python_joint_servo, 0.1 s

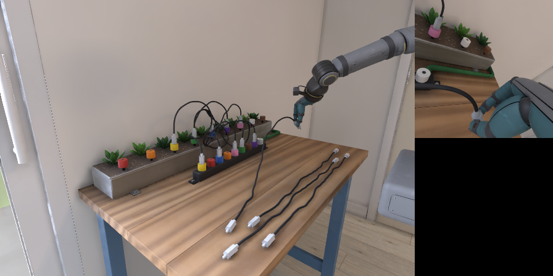R joints 77 52 81 120 -100 60 102, 494 -117 126, 8 8 -99, 67 -74 -1, 3, tips 13 30 104, 14 52 105, 6 38 53. Torso joints 546. Base. Camera 128 773 354, 65 -70 -30, -73 -68 -1
arm.servo_j([1.343, 0.908, 1.417, 2.090, -1.745, 1.054, 1.781])
arm.gripper.move(0.003)
arm.move_thumb(0.013, 0.030, 0.104)
arm.move_index(0.014, 0.052, 0.105)
arm.move_middle(0.006, 0.038, 0.053)
torso.move(0.546)
base.move(0.000, 0.000, 0.000)

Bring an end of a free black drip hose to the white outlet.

arm.servo_j([1.296, 0.929, 1.401, 2.081, -1.818, 1.052, 2.058])
arm.gripper.move(0.000)
arm.move_thumb(0.013, 0.040, 0.100)
arm.move_index(0.015, 0.041, 0.102)
